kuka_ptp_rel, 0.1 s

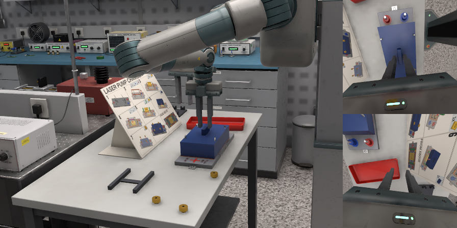R joints 78 40 -101 116 -107 77 -2, 506 -179 120, -1 0 -100, 99 -16 -1, 42. L joints 73 24 -108 136 -119 85 28, 337 71 108, 0 0 -100, -100 -2 0, 26. Torso joints 875. Base. Camera -133 1546 633, 36 -88 -29, -93 -36 -5

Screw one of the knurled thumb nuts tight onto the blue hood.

L: PTP_REL {A1 -0.06, A2 2.21, A3 0.80, A4 0.86, A5 0.22, A6 0.28, A7 2.78}
L: GRIP(41.7)
